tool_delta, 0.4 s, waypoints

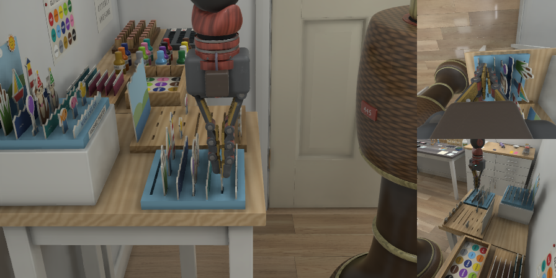R 6 393 732, 1 100 0, -100 1 5, 1. Camera 1261, -2 43 90, 100 4 0

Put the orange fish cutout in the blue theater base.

R500500510500500500499
